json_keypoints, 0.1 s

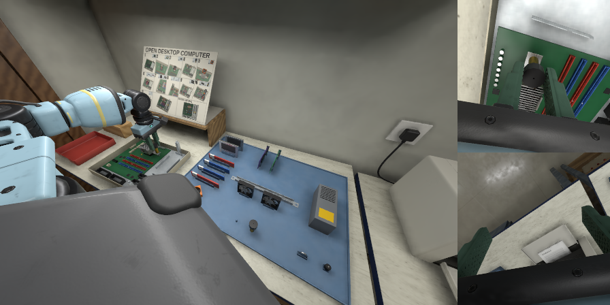R 331 -374 400, 0 0 -100, 0 100 0, 110. L 284 694 75, -1 0 -100, -88 -47 1, 25. Base. Head 49 41. Camera 180 63 509, 49 56 -66, 75 -66 0
{"right": {"points": [330.7, -374.0, 520.1, 330.9, -438.9, 400.1, 330.9, -308.9, 400.2]}, "left": {"points": [284.6, 693.5, 195.2, 263.8, 683.1, 75.4, 303.4, 704.2, 75.1]}, "base": [0.0, 0.0, 0.000], "head": [0.851, 0.721]}

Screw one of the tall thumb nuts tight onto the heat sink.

{"left": {"points": [284.9, 693.4, 195.2, 273.7, 692.9, 75.4, 293.7, 694.4, 75.1]}, "base": [0.0, -0.2, 0.000], "head": [0.850, 0.721]}
